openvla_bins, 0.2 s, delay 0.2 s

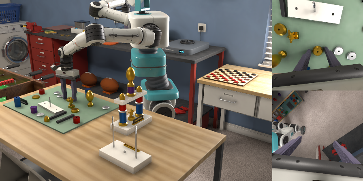R -71 -409 2249, 1 94 35, -8 -35 93, 128. L -365 41 1665, 1 94 35, -87 -16 46, 56. Base. Camera 1506, -1 -94 -35

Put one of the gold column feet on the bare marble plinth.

128 128 128 128 128 128 255 128 124 126 128 128 128 59 128 128 128
